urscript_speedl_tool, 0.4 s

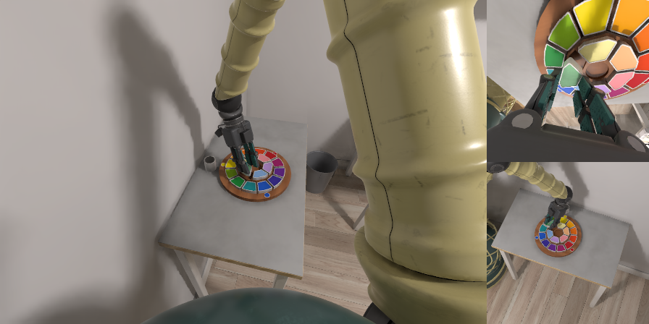R 14 518 516, 27 92 -27, 70 0 71, 33. Base. Camera 608, 0 70 71, 100 0 0

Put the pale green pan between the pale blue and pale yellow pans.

speedl(in_tool([0.008, 0.015, 0.005, -0.03, 0.01, -0.05]), a=5)
rq_move(202)
set_base([0.000, 0.000, 0.000])
